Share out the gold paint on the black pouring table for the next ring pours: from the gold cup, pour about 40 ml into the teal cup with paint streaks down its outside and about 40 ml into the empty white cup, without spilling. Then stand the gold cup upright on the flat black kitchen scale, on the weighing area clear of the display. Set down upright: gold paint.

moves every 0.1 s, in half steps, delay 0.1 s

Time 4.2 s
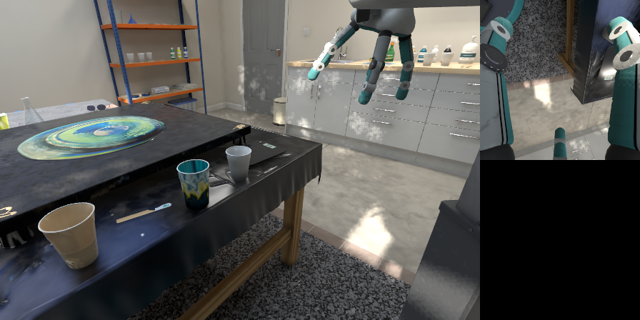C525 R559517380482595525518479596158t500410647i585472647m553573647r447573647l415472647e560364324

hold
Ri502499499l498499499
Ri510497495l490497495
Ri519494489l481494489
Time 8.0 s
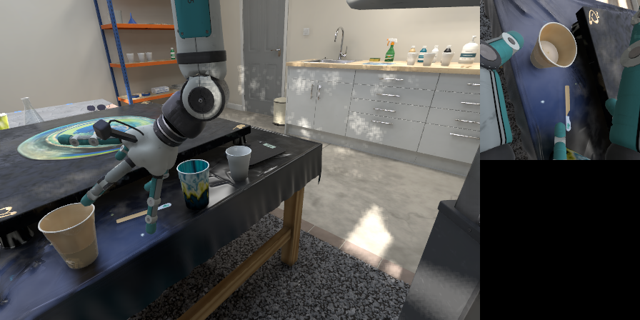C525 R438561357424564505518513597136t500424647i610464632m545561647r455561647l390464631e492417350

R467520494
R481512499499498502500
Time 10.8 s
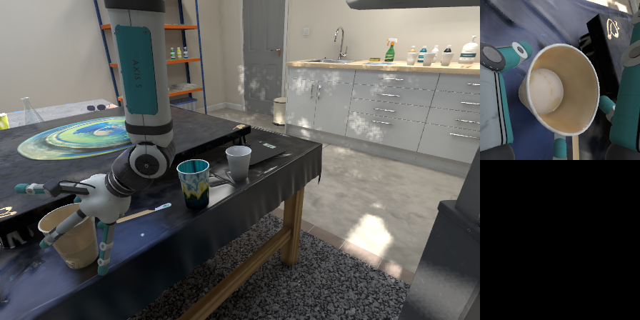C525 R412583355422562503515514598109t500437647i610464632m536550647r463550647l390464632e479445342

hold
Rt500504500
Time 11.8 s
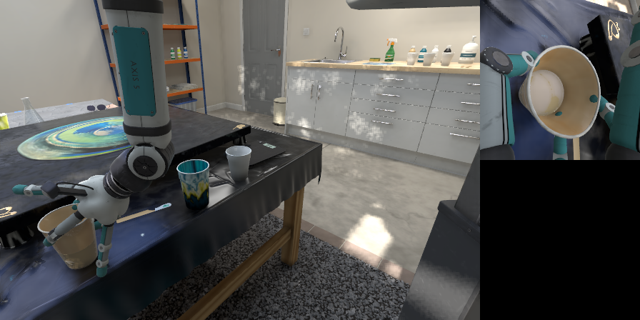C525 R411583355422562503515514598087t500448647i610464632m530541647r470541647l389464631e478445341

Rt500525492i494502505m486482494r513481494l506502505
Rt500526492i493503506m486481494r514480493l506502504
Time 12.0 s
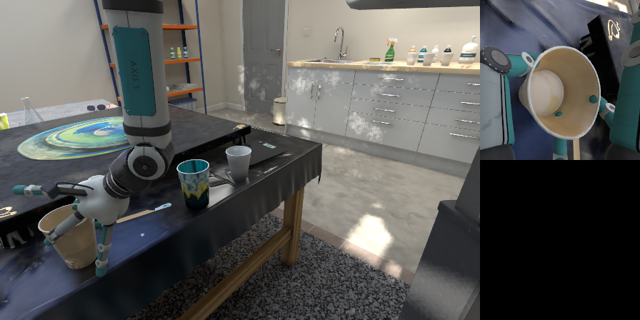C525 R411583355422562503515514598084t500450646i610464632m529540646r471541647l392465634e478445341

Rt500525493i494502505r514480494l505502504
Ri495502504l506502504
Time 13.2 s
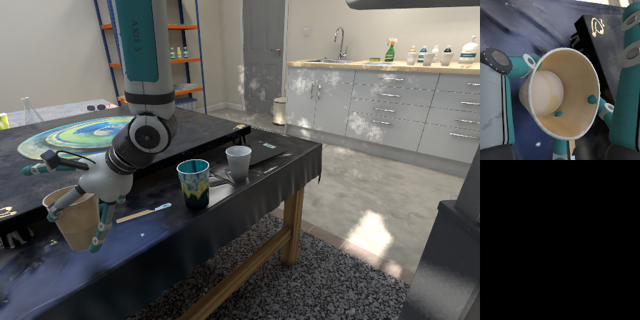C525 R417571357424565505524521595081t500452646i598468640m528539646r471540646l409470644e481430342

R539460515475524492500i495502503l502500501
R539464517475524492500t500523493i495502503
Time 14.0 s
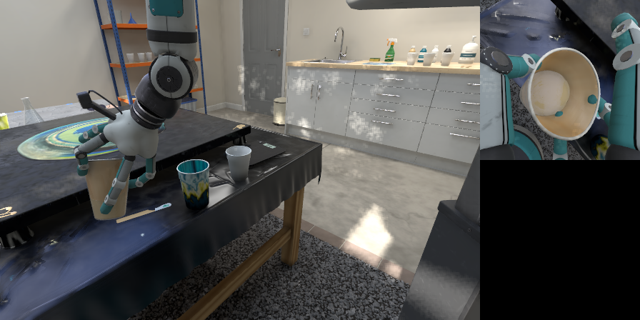C525 R433557366435575508560545566081t500452646i589471645m528539646r472540646l411471645e492410346

R537480524478528493500
R535482526478528493500
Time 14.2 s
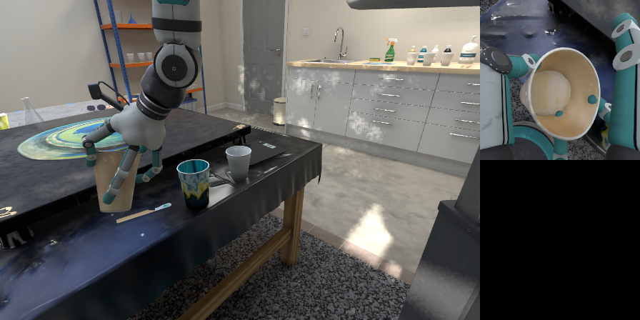C525 R437555368437578508567549556081t500452646i589471645m528539646r472540646l411471645e495407347

R534484527480528493500
R534484527480528493500
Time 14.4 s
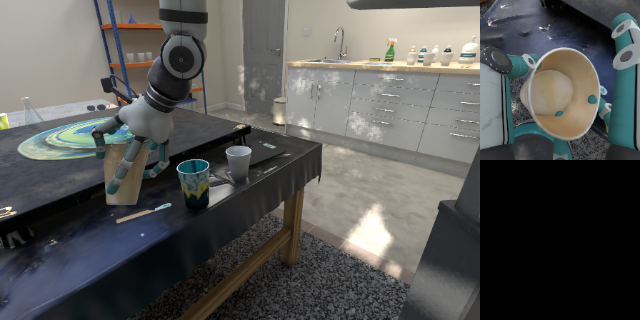C525 R441553371440580507574551544081t500452646i589471645m528539646r472540646l411471645e497405348

R534486527480530495500
R534488529480530495500
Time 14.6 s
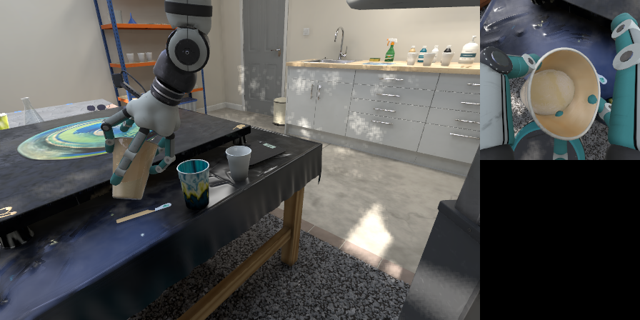C525 R445552374443582507580552531081t500452646i589471645m528539646r472540646l411471645e500403349

R532492529480530495500
R533494531480530495500
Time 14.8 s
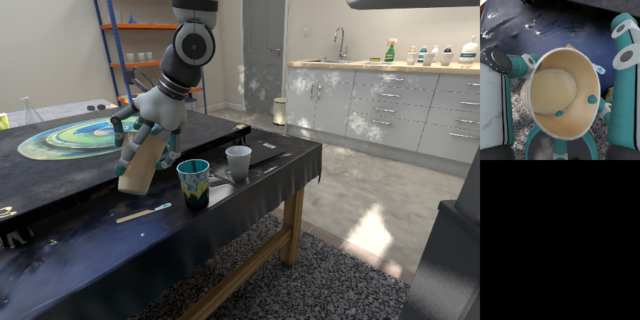C525 R448551377446584508583552518081t500452646i589471645m528539646r472540646l411471645e502401350

R533494531480528495500
R531496531480528495500
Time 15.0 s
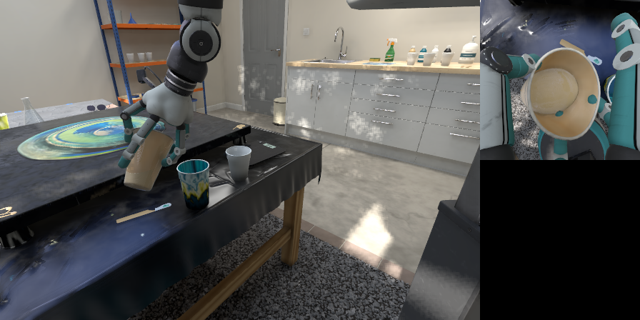C525 R452551381448585507586551504080t500452646i589471645m528539646r473540646l411471645e505401351

R530500530482526494500r512480493
R530506528486524495500
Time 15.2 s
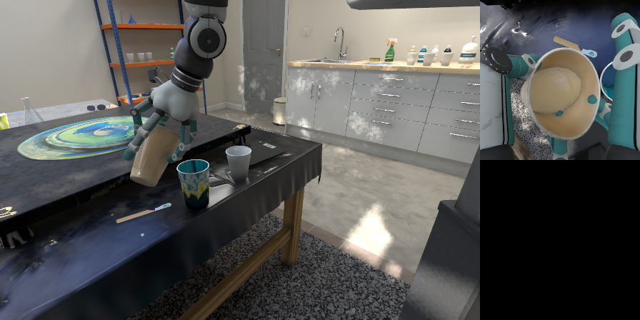C525 R455550385451587506586549491080t500452646i589471645m528539646r473540646l411471645e507400353

R527512524491520498500
R528518520493514498500
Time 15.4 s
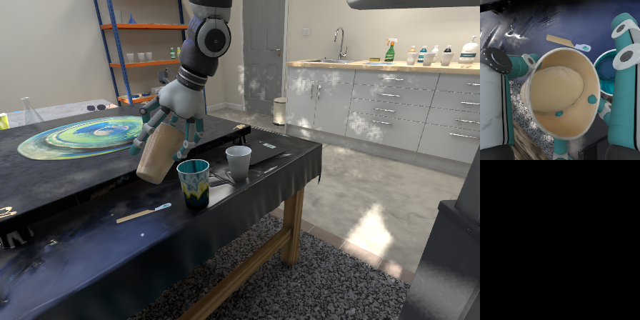C525 R458551388453588506586547481080t500452646i589471645m528539646r472540646l411471645e509401354

R519518512496508499500
R510514506498504500500
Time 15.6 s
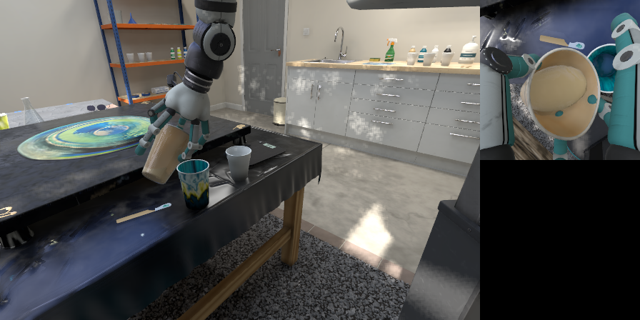C525 R461554390454589506585546474080t500452646i589471645m528539646r472539646l411471645e510403357

R504508499500502500500
R503500497
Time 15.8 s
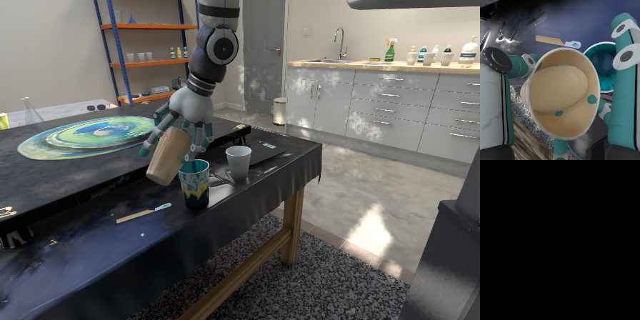C525 R462556391454589506585545473080t500452646i589471645m528539646r472539646l411471645e510405358

hold
hold
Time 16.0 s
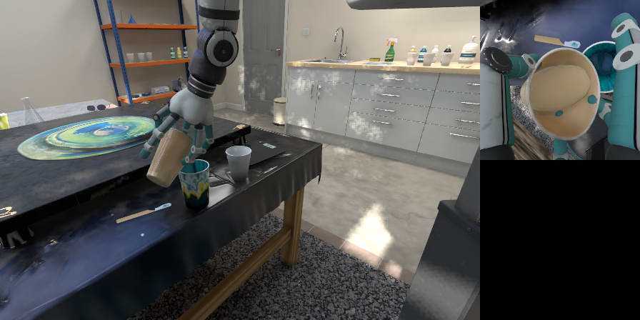C525 R462556391455589506585545472080t500452646i589471645m528539646r472539646l411471645e510405358

hold
hold
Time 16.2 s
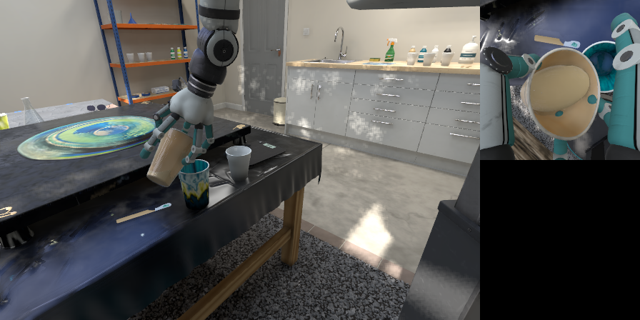C525 R462556391455589506585545472080t500452646i589471645m528539646r472539646l411471645e510405358

hold
R501496496
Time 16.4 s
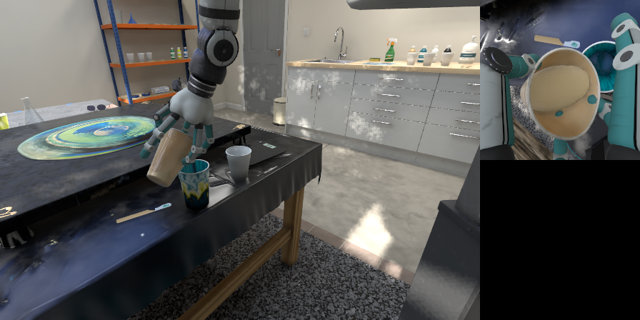C525 R462556391455589506585545472080t500452646i589471645m528539646r472539646l411471645e510405358

hold
hold
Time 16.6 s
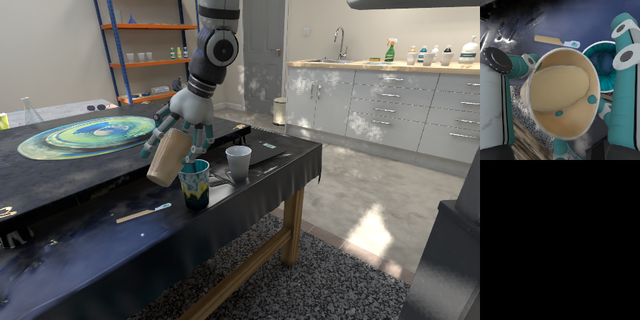C525 R462556391455589506585545473080t500452646i589471645m528539646r472539646l411471645e510405358

hold
hold
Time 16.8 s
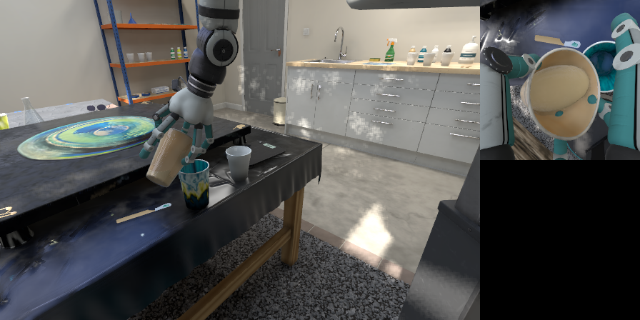C525 R462556391455589506585545473080t500452646i589471645m528539646r472539646l411471645e510405358

hold
hold
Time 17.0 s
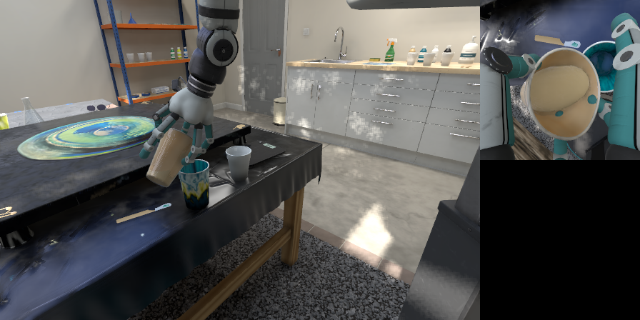C525 R462556391455589506585545473080t500452646i589471645m528539646r472539646l411471645e510405358

hold
hold
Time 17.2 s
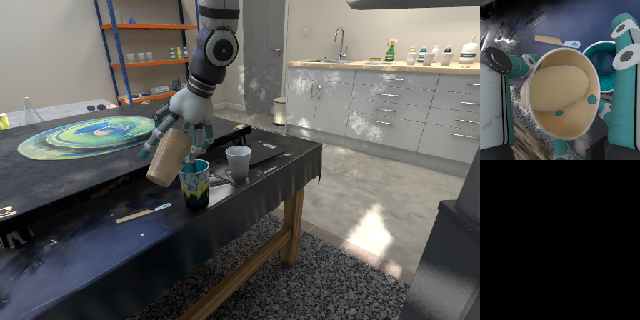C525 R462556391455589506585545473080t500452646i589471645m528539646r472539646l411471645e510405358

hold
hold
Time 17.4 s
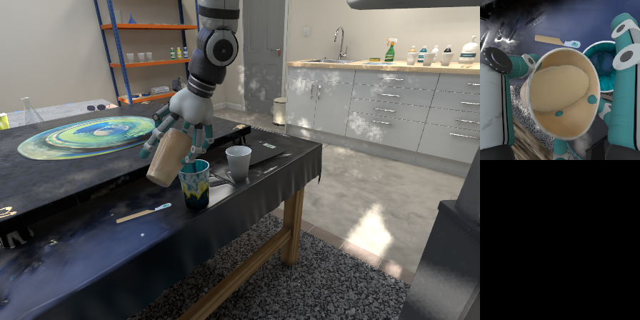C525 R462556391455589506585545473080t500452646i589471645m528539646r472539646l411471645e510405358

hold
hold
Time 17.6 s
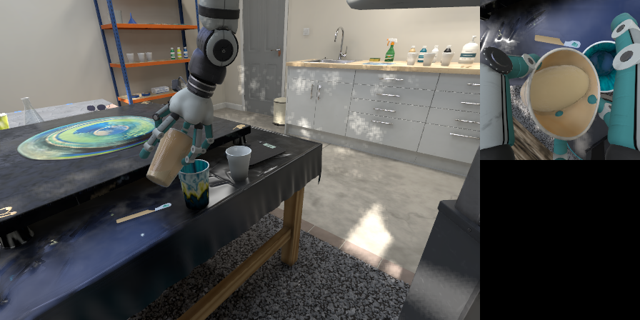C525 R462556391455589506585545473080t500452646i589471645m528539646r472539646l411471645e510405358

hold
hold
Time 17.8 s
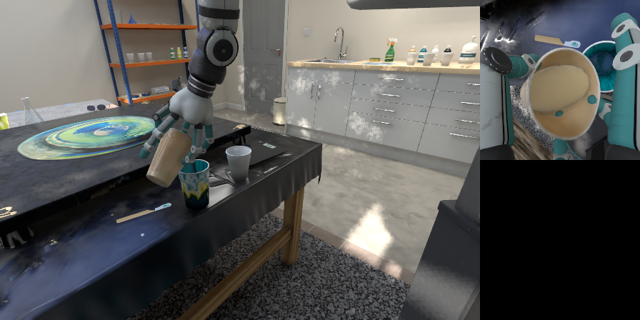C525 R462556391455589506585545473080t500452646i589471645m528539646r472539646l411471645e510405358

hold
hold
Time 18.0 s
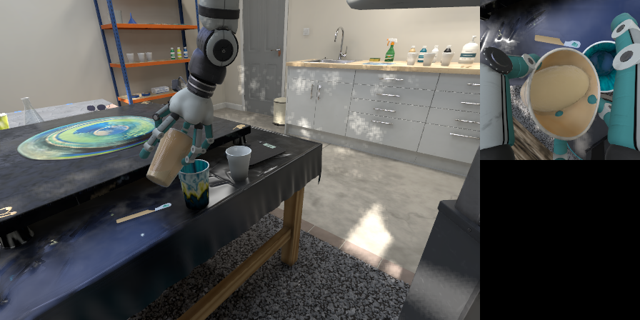C525 R462556391455589506585545473080t500452646i589471645m528539646r472539646l411471645e510405358

Rm489481494r511479493
hold
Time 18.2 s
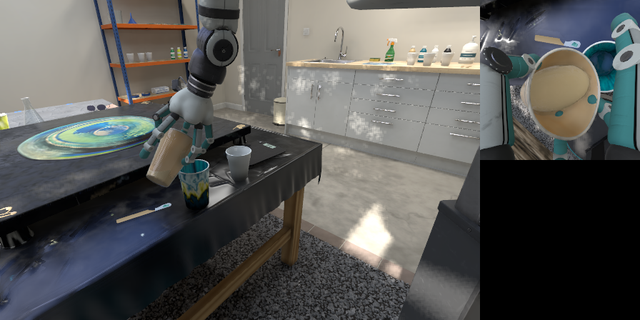C525 R462556391455589506585545473080t500452646i589471645m528539646r472539646l411471645e510405358

hold
R502502501493500506500
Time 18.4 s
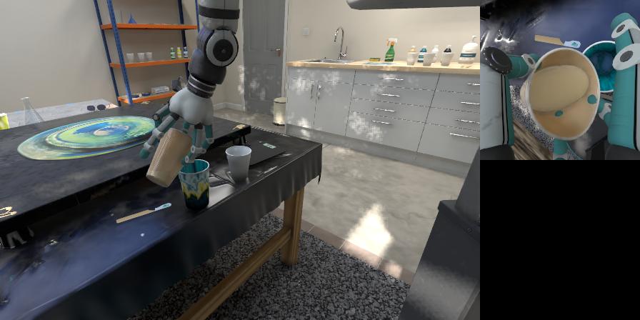C525 R462556391455589506585545473080t500452646i589471645m528539646r472539646l411471645e510405358

R503508505488500509500
R504514507486502510500
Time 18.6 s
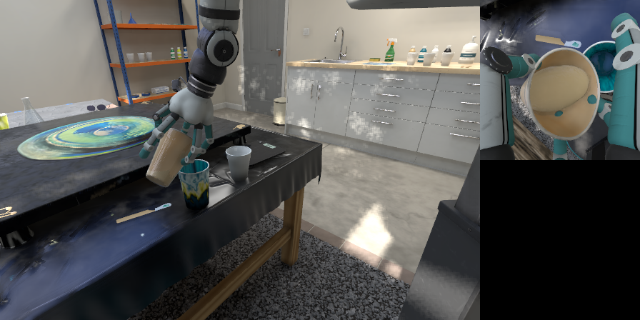C525 R462556391453588505584546472080t500452646i589471645m528539646r472539646l411471645e510405359

R503516505486502510500
R503512503487500507500
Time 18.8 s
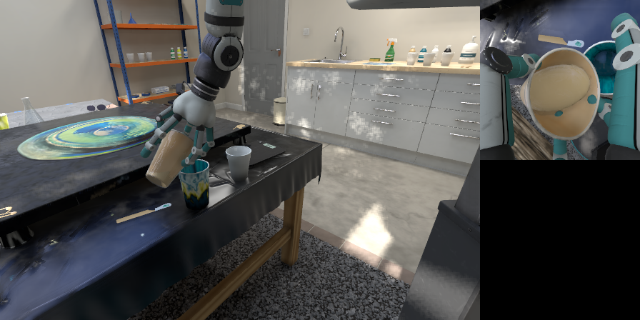C525 R462558392450587500582547469080t500452646i589471645m528539646r472539646l411471645e512408361

R505508503489500507500
R504502501491500506500
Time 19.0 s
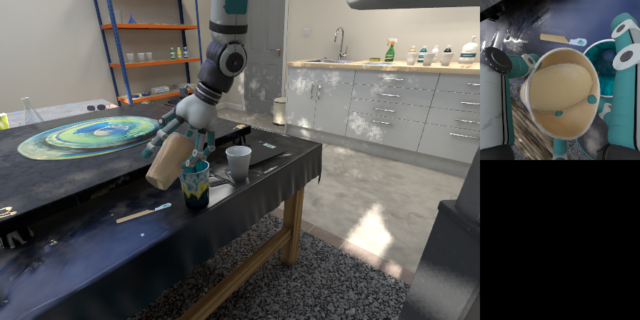C525 R462560393448585496581548466080t500452646i589471645m528539646r472539646l411471645e513411363

R504498501493500504500
R502496501495500503500
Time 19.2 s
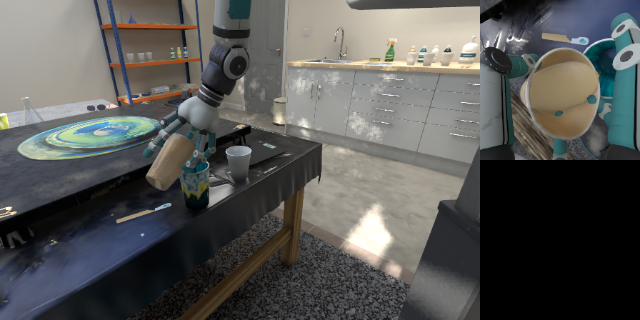C525 R462561393446584493580549464080t500452646i589471645m528539646r472539646l411471645e514413365

hold
hold
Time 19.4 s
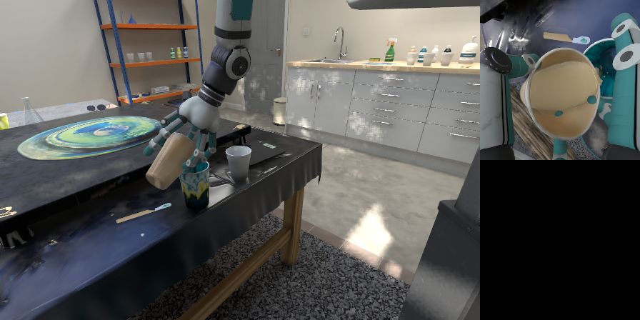C525 R462561393445583491580549464080t500452646i589471645m528539646r472539646l411471645e514414365

R501496498
Rt500525493m487481495r514481494
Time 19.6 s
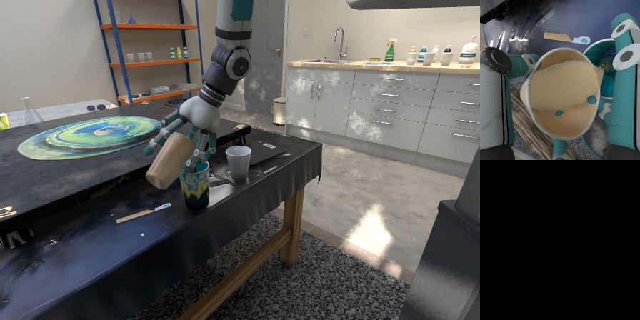C525 R462561393445583491579549464080t500452646i589471645m528539646r472539646l411471645e514414365

hold
R501496498498500500500
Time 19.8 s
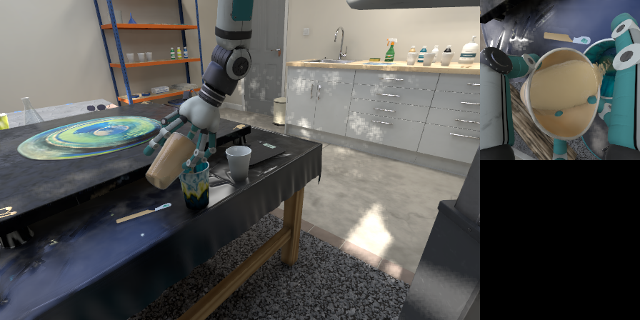C525 R462561393445583491579549464080t500452646i589471645m528539646r472539646l411471645e514414365

hold
hold
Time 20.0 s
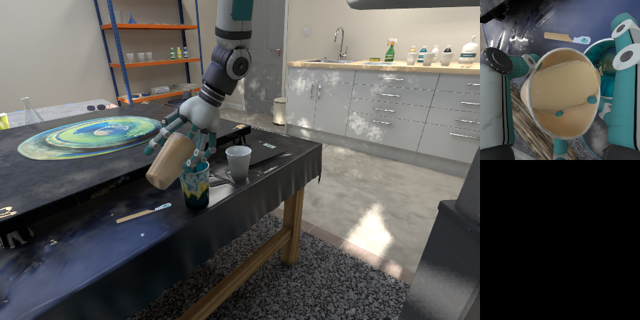C525 R462561393445583491579548463080t500452646i589471645m528539646r473540646l411471645e514414365

R502498500
hold
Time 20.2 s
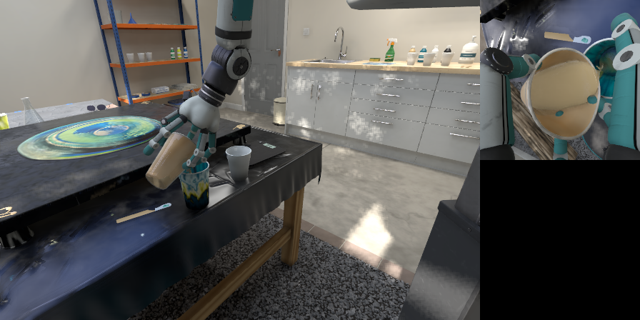C525 R462560393445583491579548463080t500452646i589471645m528539646r473540646l411471645e514414365

hold
hold
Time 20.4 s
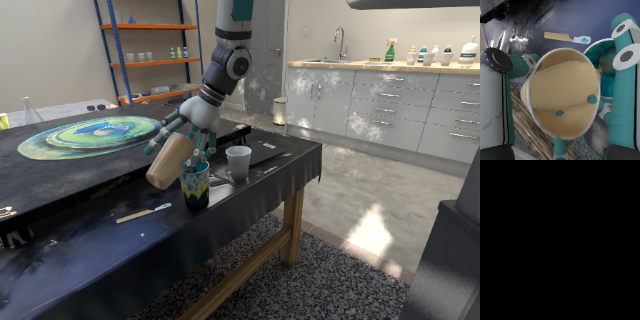C525 R462561393445583491579548463080t500452646i589471645m528539646r473540646l411471645e514414365

hold
hold
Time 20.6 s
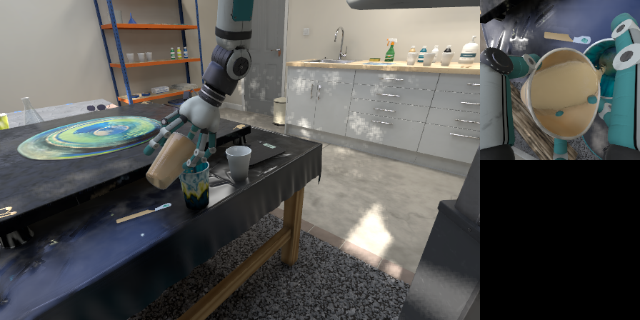C525 R462561393445583491579548463080t500452646i589471645m528539646r473540646l411471645e514414365

hold
hold
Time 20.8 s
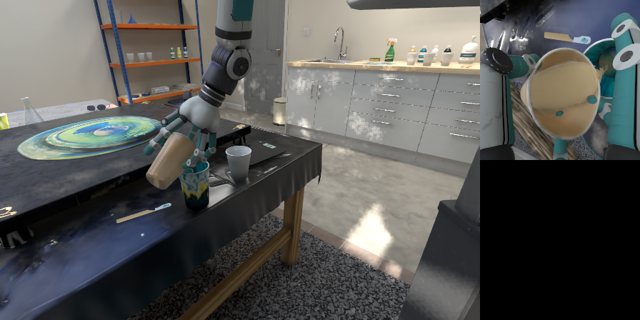C525 R462561393445583491579548463080t500452646i589471645m528539646r473540646l411471645e514414365

hold
hold
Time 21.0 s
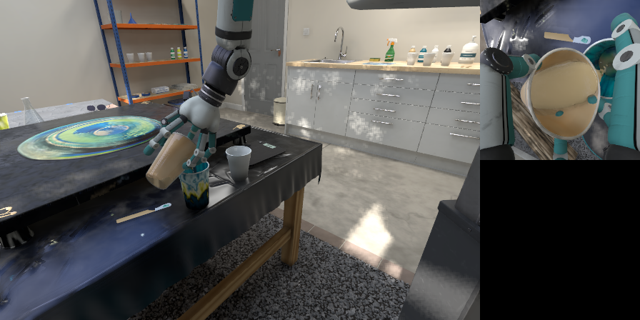C525 R462561393445583491579548463080t500452646i589471645m528539646r473540646l411471645e514414365

hold
R501496496508500498500
